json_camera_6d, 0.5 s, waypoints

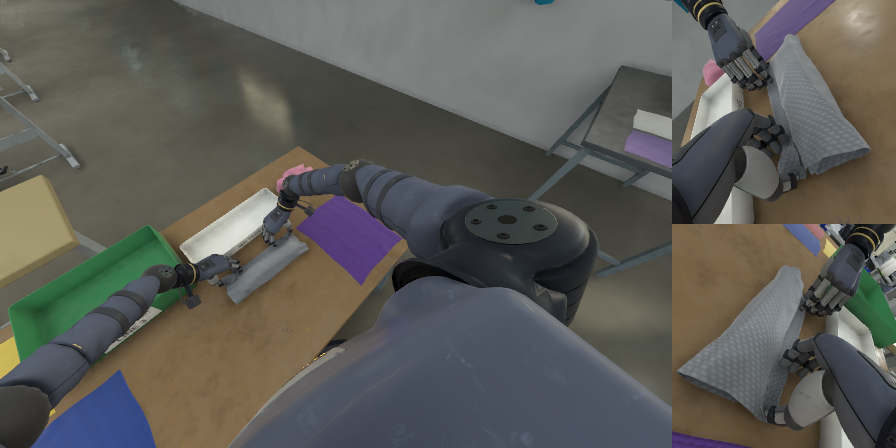R -206 53 851, -1 57 82, -72 57 -40, 51, tips 15 13 125, 21 80 125, 4 79 125, -13 80 122, -28 82 109. L -362 184 763, 1 54 84, -64 65 -41, 35, tips 16 -27 124, 21 -81 126, 4 -72 125, -12 -71 122, -27 -72 109. Base. Head -40 56. Camera 750, 0 -56 -83
{"right": {"position": [-0.206, 0.053, 0.851], "rotation": [0.698, 0.594, -0.400, -0.716, 0.569, -0.405], "gripper": 0.051, "thumb": [0.015, 0.013, 0.125], "index": [0.021, 0.080, 0.125], "middle": [0.004, 0.079, 0.125], "ring": [-0.013, 0.080, 0.122], "little": [-0.028, 0.082, 0.109]}, "left": {"position": [-0.362, 0.184, 0.763], "rotation": [0.767, 0.533, -0.358, -0.642, 0.648, -0.410], "gripper": 0.035, "thumb": [0.016, -0.027, 0.124], "index": [0.021, -0.081, 0.126], "middle": [0.004, -0.072, 0.125], "ring": [-0.012, -0.071, 0.122], "little": [-0.027, -0.072, 0.109]}, "base": [0.000, 0.000, 0.000], "head": [-0.695, 0.976]}

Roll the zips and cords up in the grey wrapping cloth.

{"right": {"position": [-0.206, 0.047, 0.841], "rotation": [0.698, 0.593, -0.400, -0.716, 0.568, -0.407], "gripper": 0.057, "thumb": [0.014, 0.007, 0.125], "index": [0.021, 0.081, 0.125], "middle": [0.004, 0.081, 0.125], "ring": [-0.013, 0.080, 0.122], "little": [-0.028, 0.084, 0.109]}, "left": {"position": [-0.362, 0.176, 0.755], "rotation": [0.767, 0.532, -0.358, -0.641, 0.646, -0.414], "gripper": 0.036, "thumb": [0.015, -0.022, 0.125], "index": [0.021, -0.075, 0.125], "middle": [0.004, -0.072, 0.125], "ring": [-0.013, -0.069, 0.122], "little": [-0.027, -0.071, 0.109]}, "base": [0.000, 0.000, 0.000], "head": [-0.695, 0.976]}
